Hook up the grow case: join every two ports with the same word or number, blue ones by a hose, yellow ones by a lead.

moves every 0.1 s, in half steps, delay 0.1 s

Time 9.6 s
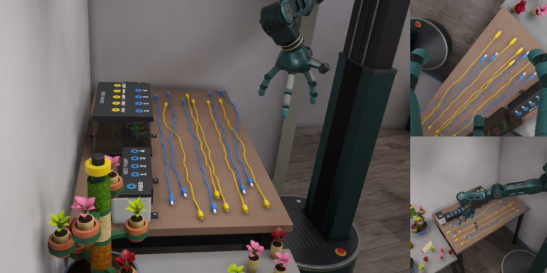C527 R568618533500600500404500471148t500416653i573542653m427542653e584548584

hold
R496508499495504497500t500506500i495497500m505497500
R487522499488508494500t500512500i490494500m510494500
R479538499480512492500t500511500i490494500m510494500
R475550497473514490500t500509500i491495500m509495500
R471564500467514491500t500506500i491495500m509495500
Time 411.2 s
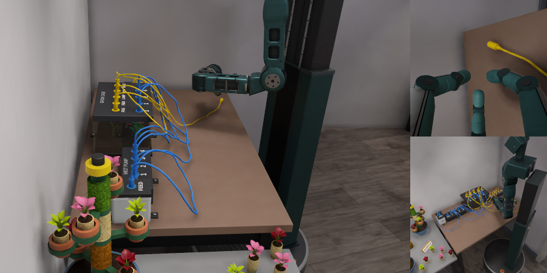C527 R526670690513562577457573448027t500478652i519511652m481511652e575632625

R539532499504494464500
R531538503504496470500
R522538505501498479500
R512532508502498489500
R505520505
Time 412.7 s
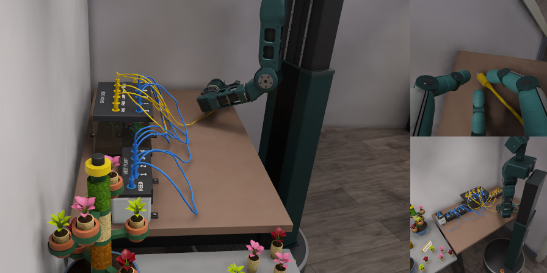C527 R537685700527553581484585450027t500478652i519511652m481511652e570633624

R502514508
R500508502
R500506502
R500506502498500500500
Rt500505500i497498501m503498501
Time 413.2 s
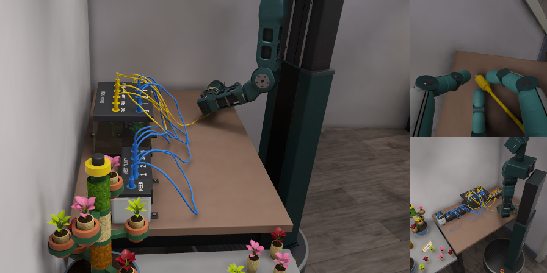C527 R537687701526552581484585450026t500478652i518511652m482510652e568633624

hold
Rt500505500i497498501m503498501
Rt500502499i498499499m502499499
R502502500t500506497i493496496m507496496
Rt500510495i487492492m513493492
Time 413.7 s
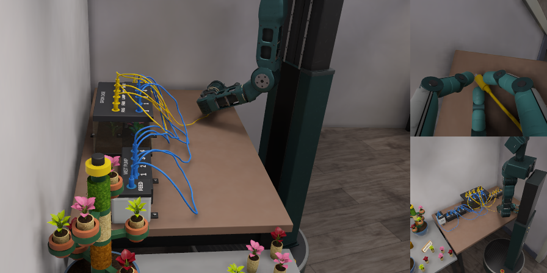C527 R537687701526553581484585450016t500484652i514508652m486508652e568633624

Rt500511495i485491491m515491491
Rt500505498i488493494m511493494
Rt500502499i487492493m513492493
Ri486492492m514492492
Rt500501500
Rt500501500
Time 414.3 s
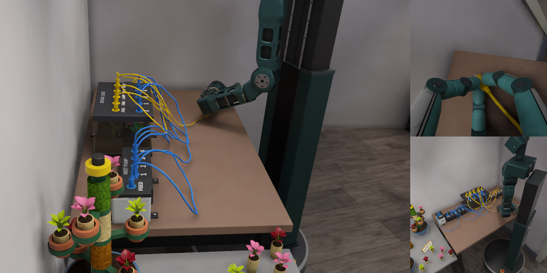C527 R537688701526553580484585449006t500494647i512507651m488507651e568633624

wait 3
R500496500
R500490500
R498478498
R492466494498500502500
R478454493498498509500
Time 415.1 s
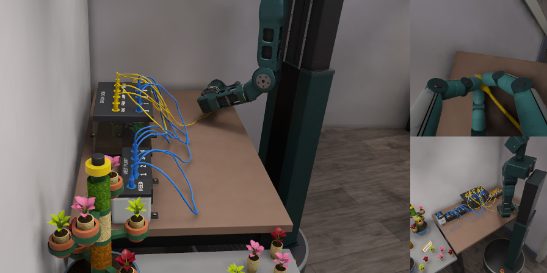C527 R537685701526553580484585449005t500495647i512507651m488507651e569633624

R457444493495496515500
R436438498493492524500
R418440502492488530500
R409448506493486532500
R404452509493486532500
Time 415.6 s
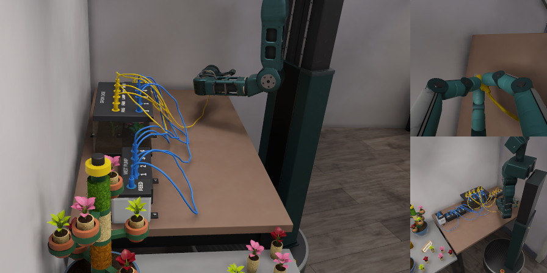C527 R524672700513561579473578444005t500495647i512507651m488507651e572633624

R404454509495486534500
R404456511497484533500
R404458511500484535500
R405458513500484535500
R403460514500484535500
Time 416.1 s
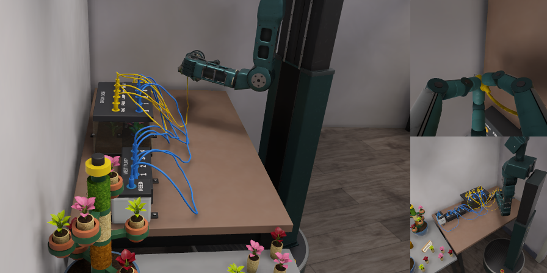C527 R498660702484563576460566436005t500495647i512507651m488507651e563634627

R403462516502484534500
R402470520504484534500
R400480522505484532500
R407506523506486527500
R421540522508488519500
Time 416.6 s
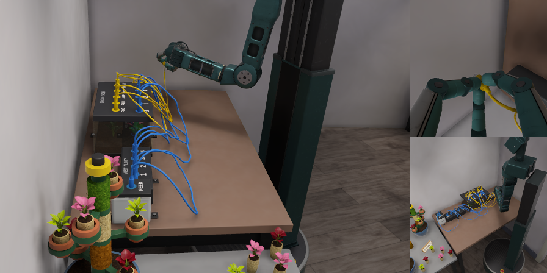C527 R471651707455553572451553431005t500495647i512507651m488507651e551633631

R444568517508490508500
R469580507506492499500
R487574499505494495500
R497560495503496493500
R499546494503498495500
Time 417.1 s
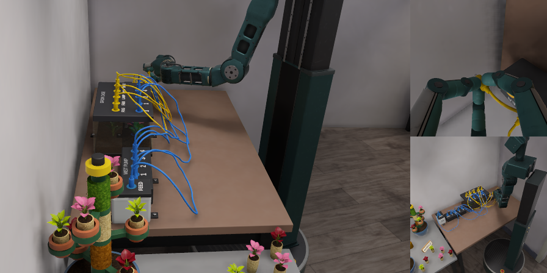C527 R458666710446545571453554430005t500495647i512507651m488507651e540631635

R495530497501498496500
R493518497
hold
hold
hold
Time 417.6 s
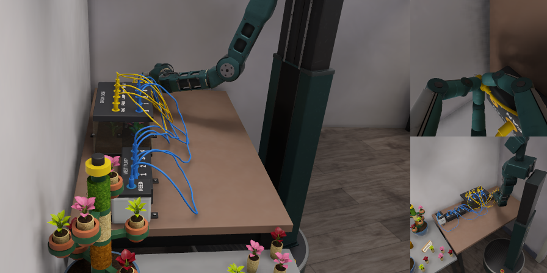C527 R457674709447546571456556430005t500495647i512507651m488507651e537630636

R498502498t500497501i490494494m510494494
R494506499t500495502i493496496m507496496
R489508498t500494503i495497498m505497498
R492508500t500495502i496498498m504498498
R494508499t500496502i497498499m503498499
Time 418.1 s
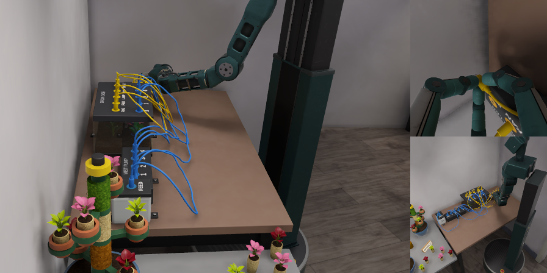C527 R456675709447546571456556430009t500490649i513507651m487507651e535629636

R494508499t500497501i498499499m502499499
R492510500500500500500t500497501
R492512500t500498501i499499500m502499500
hold
Rm502499499
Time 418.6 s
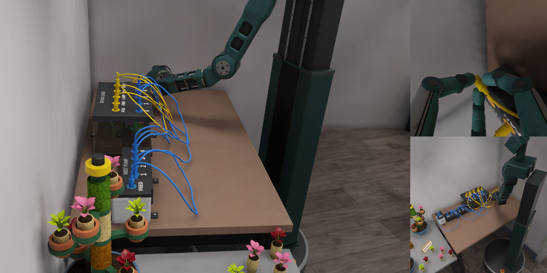C527 R454676709446545571455556430014t500485651i512507651m486508652e532628637

Rt500501500
Ri501500500
Rm501499500
Ri500499500
R502498500t500504498i496498498m504497498
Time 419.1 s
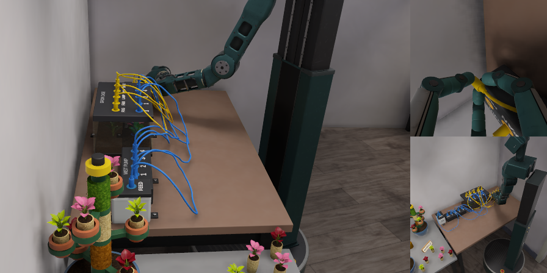C527 R454677709447546571455556430014t500484652i513507651m486508652e532628637

R506492501t500511495i488493493m512492493
R511484502498500498500t500518491i480488487m521488487
R511474504491500496500t500520488i478487484m524486483
R508464506484500491500m524485483
R501456506478498486500t500519488m524485482
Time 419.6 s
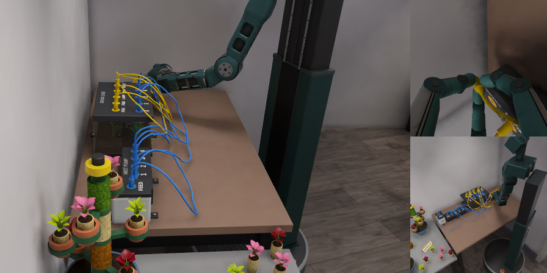C527 R456674709447549570456555429008t500487651i509505649m488507651e536629636

R497452505474496483500t500520488i479487485m525485482
R495450505471496480500i478487484m525484481
R493446506469496480500t500521487m526484480
R493446504469494480500i477486483m527483480
R492446502469494480500t500522486m527483479
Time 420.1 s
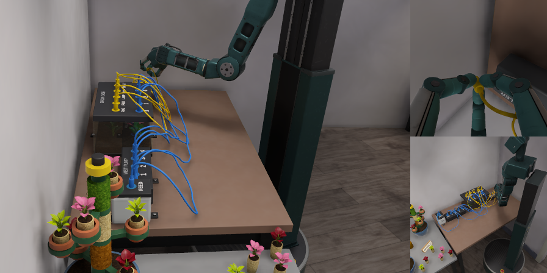C527 R455662710455570554465542416008t500487651i509505649m488507651e536629638

R492446500469494478500i476486482m528483478
R489448498469492478500t500523485m528482477
R489450496469492480500i476485481m529482477
R490454494469492480500t500524484i475485480m529482476
R490456494469492480500i475485480m530481476
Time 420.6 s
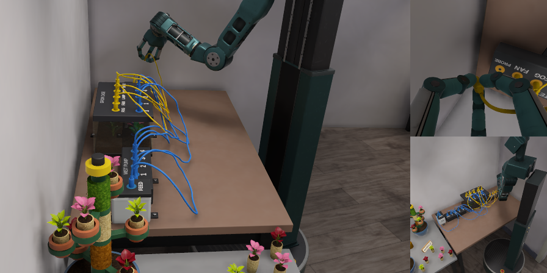C527 R453649709466589529477523405007t500487650i509505649m488507651e524623646

R490460494467492481500t500525483i474484479m530481474
R490466492467492483500i474484479m530481474
R490470490467492483500i474484479m530481474
R490474490469490482500i475484480m530481475
R490478490469490482500i475484480m530481475
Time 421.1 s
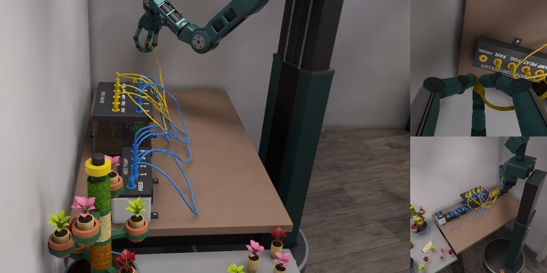C527 R451639706481598500486498401007t500488650i509505649m488507651e511611657

R490484492468492485500i475484480m530480475
R488488492468492485500i475484480m530480475
R488492494468492485500i475484480m530480474
R488496494468492487500i475484480m530480474
R487500497473492490500i475484480m530480474
